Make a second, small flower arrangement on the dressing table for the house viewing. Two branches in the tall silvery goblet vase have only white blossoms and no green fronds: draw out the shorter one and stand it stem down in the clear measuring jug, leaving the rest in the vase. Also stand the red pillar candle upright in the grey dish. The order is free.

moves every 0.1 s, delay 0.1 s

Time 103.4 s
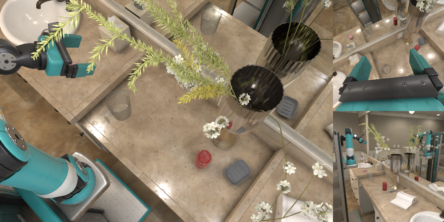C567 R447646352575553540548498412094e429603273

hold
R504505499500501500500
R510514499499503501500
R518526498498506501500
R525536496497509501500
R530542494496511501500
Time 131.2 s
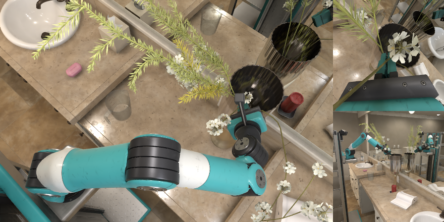C567 R561677328517548586584448513003e495616271

R491472492
R490469491
R490468490
R490468490
R490467491
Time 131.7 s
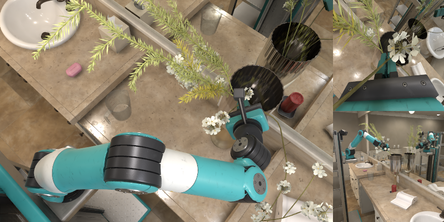C567 R556662323517548586584448513003e487607269

R489466490
R489465490
R489466490
R489465490
R488463489501503500500
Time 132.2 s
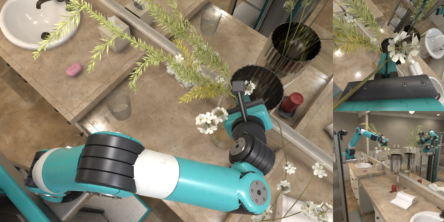C567 R550642318517548586584448513003e477599267

R489461489502506501500
R488458490503509502500
R488455491503510501500
R486451491503511499500
R485450490502511498500
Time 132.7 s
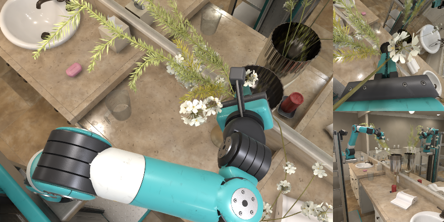C567 R544620312528545585586449499003e462591267

R483454488498509496500
R480462484494508495500
R483491480489503496500
R487522478487497499500
R492544480490493502500
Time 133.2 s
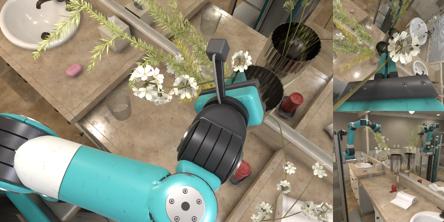C567 R535603305541549577582443493003e449586269

R491550484494492503500
R490552487497491503500
R489553487499490503500
R486550490500490503500
R482551493501490504500
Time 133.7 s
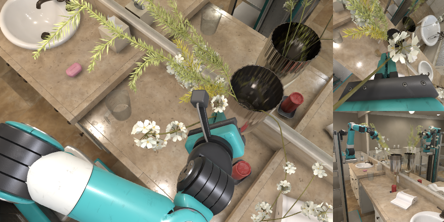C567 R529632296526558577584446512003e453588264

R478549499501490503500
R475547504502489503500
R470545511501487503500
R468541515501485502500
R464536520501484502500
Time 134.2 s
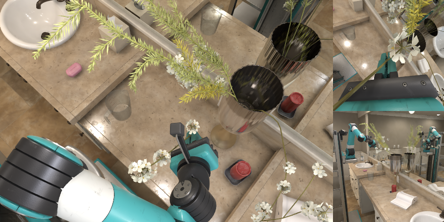C567 R516657298506557582582450528003e459590261

R462533522501484502500
R461530523502483502500
R460529523503482502500
R461526523504481503500
R461524523505481503500
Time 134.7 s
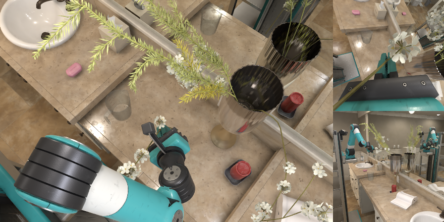C567 R498673309482553583573451548003e465593263

R462523521506481502500
R463522520506481502500
R464523520507482502500
R463526520509482503500
R464529519511484503500
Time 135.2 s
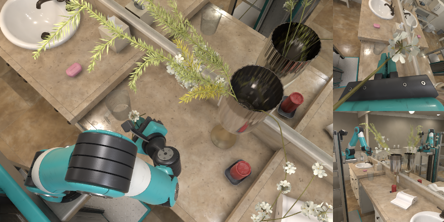C567 R478686320452543576555447565003e479600268

R467531518511487504500
R473531515509491503500
R480528512507495502500
R486522508504498502500
R492516505502499501500
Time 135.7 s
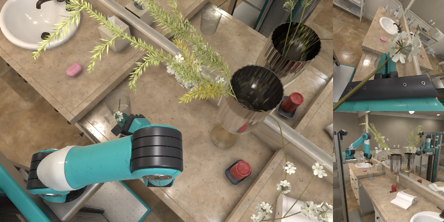C567 R461703330434526571544438564003e501623278

R497508502
hold
hold
hold
R499508502500502501500
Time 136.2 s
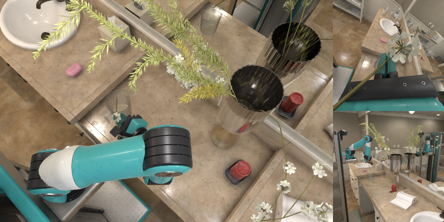C567 R460706331433525570544437564003e502626279

R498517505500503502500
R497528509499504502500
R496534512498503501500
R495537514497501500500
R494537515497499498500
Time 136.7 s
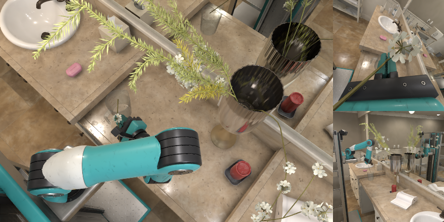C567 R458718335436524573549439563003e508638282

R494534514498498496500
R494533513498497496500
R495528511498497496500
R495524509499497496500
R496521507499498497500
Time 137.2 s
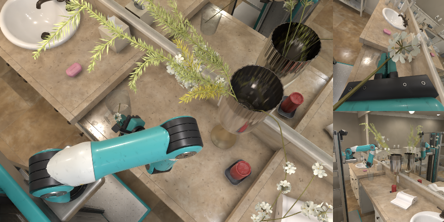C567 R455736342435531569542439567003e511653295

R497518505499498498500
R497515504499498498500
R498512504500498498500
hold
R500502500500500499500
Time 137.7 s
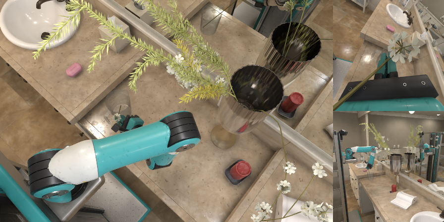C567 R454744345433534566537438569003e511661301

hold
hold
R500499501500500500517
hold
R500500500
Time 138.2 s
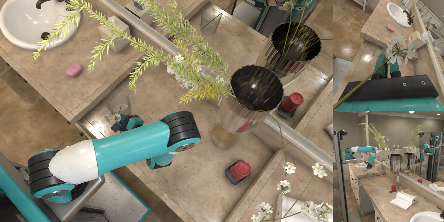C567 R454744345434534566537438569020e510661302

hold
R500500500500500500520
hold
hold
hold
R500500500500500500525
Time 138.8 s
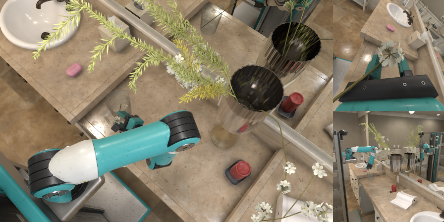C567 R454744345434534566537438569040e510661301

hold
hold
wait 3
R501500499
R508502496
R516504493
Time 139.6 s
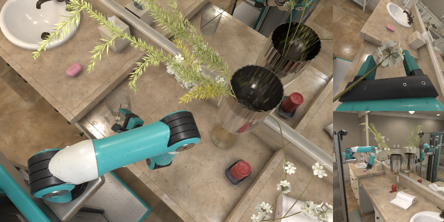C567 R454744344433534566537438569065e511661300

R526506490499500500500
R534507489497499499520
R541507493493498498500
R542506499491497498515
R539504502492497498500
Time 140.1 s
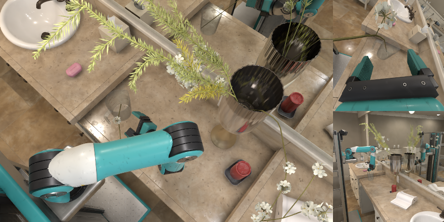C567 R471747340433540563535442574094e512657294

R533503501493499499500
R523502501
R516501501498500500500
hold
R502500500
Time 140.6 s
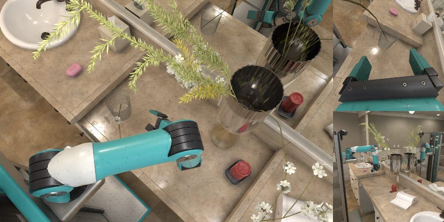C567 R484748340432546558533449579094e512657294

hold
hold
hold
hold
hold
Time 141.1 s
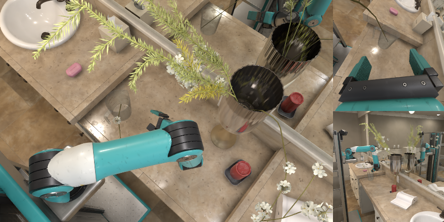C567 R485749340432546557533449579094e512657294

hold
hold
hold
hold
hold
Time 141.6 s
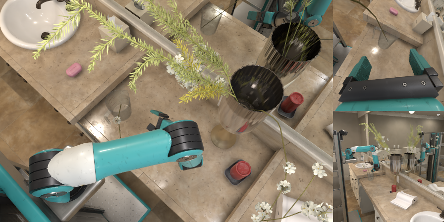C567 R485749340432546557533449579094e512657294

done
